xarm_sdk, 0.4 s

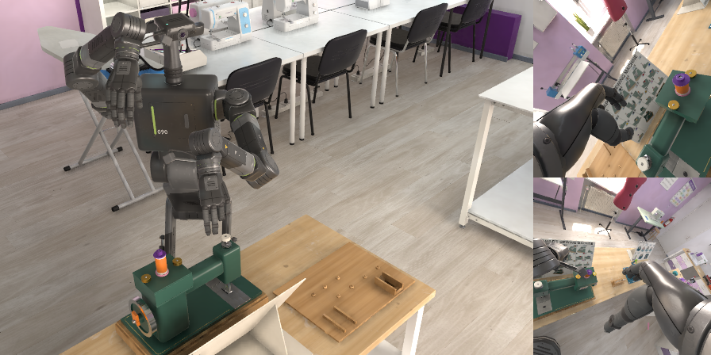R 504 9 667, 0 0 -100, 100 0 0, 96, tips 15 -12 123, 21 106 124, 4 106 125, -13 107 122, -28 104 102. L 610 208 393, 0 1 -100, -96 -27 0, 45, tips 15 -17 124, 23 -77 126, 6 -77 125, -10 -41 66, -21 -39 60. Base. Camera 1805 440 1280, -85 -5 -52, -6 100 -1
right.set_servo_cartesian([503.7, 8.6, 667.0, -179.8, -0.2, 89.7])
right.set_gripper_position(850)
right.move_thumb(15.0, -12.1, 123.1)
right.move_index(21.1, 105.6, 124.2)
right.move_middle(4.0, 106.3, 125.3)
right.move_ring(-12.5, 106.7, 121.6)
right.move_little(-28.1, 104.4, 102.2)
left.set_servo_cartesian([609.9, 208.3, 393.0, 180.0, 0.3, -74.3])
left.set_gripper_position(394)
left.move_thumb(14.8, -17.2, 124.0)
left.move_index(23.5, -76.7, 125.5)
left.move_middle(6.1, -76.8, 125.1)
left.move_ring(-10.1, -40.7, 66.3)
left.move_little(-21.1, -39.2, 59.8)
base.move(0.0, 0.0, 0.0)

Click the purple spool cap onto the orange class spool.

finish()
